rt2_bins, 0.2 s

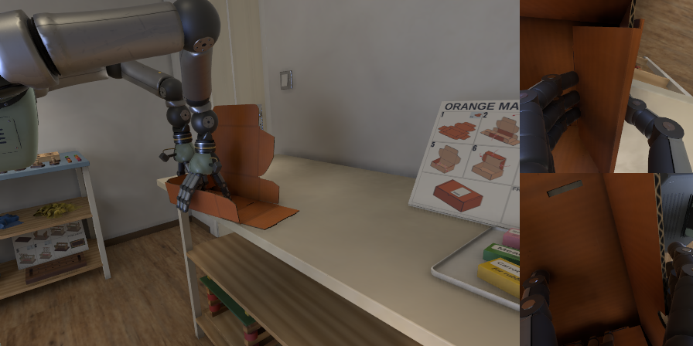R 494 -48 25, -10 1 -99, -99 -2 10, 126, tips 0 -76 145, 23 74 147, 0 74 147, -23 74 147. L 510 99 40, 3 -3 -100, -23 97 -3, 40, tips 0 21 147, 23 -38 147, 0 -37 147, -23 -37 147. Base. Camera 127 -892 326, 54 81 -24, 82 -57 -7

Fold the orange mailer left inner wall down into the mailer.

0 128 128 128 128 128 128 0 128 128 128 128 128 128 128 128 128 128 128 128 128 128 128 128 128 128 205 128 122 124 128 128 127 128 128 128 128 128 128 128 128 128
